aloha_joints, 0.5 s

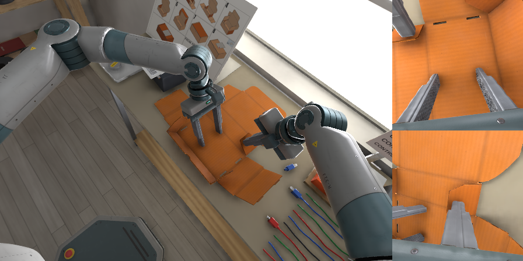R joints 108 19 -114 71 -54 65 45, 728 -46 44, 2 34 -94, -5 -94 -34, 0. L joints 91 31 -86 89 105 -73 -36, 658 55 19, -2 -43 -90, -100 5 0, 69. Torso joints 606. Base. Camera 389 -88 601, 37 29 -88, 74 -67 9
[1.587, 0.541, -1.506, 1.552, 1.836, -1.282, -0.637, 0.54, 1.885, 0.339, -1.982, 1.243, -0.943, 1.137, 0.781, 0.00, 0.606, 0.000, 0.000, 0.000]

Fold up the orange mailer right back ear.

[1.577, 0.539, -1.513, 1.554, 1.826, -1.273, -0.638, 0.53, 1.909, 0.246, -2.019, 1.182, -0.968, 1.205, 0.826, 0.12, 0.606, 0.000, 0.000, 0.000]
